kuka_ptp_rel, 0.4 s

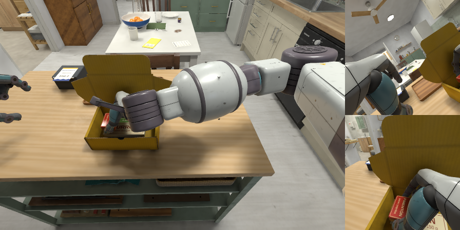R joints 105 45 -92 131 25 -76 131, 661 3 84, 26 53 -80, 91 -41 2, 41, tips 21 15 153, 21 97 155, 9 56 79. L joints 94 75 -67 122 64 -21 21, 719 222 203, 45 -35 -82, -64 51 -57, 42, tips 21 -15 153, 21 -101 155, 8 -54 93. Torso joints 413. Base. Camera 217 -33 515, 63 -28 -72, -41 -91 0

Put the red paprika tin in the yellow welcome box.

R: PTP_REL {A1 -1.59, A2 -0.10, A3 -1.28, A4 -0.93, A5 -2.73, A6 1.14, A7 0.77}
R: GRIP(25.5)
L: PTP_REL {A1 0.24, A2 0.00, A3 0.12, A4 0.09, A5 0.13, A6 -0.23, A7 0.00}
L: GRIP(42.4)
SET_torso({t1 -1.8})
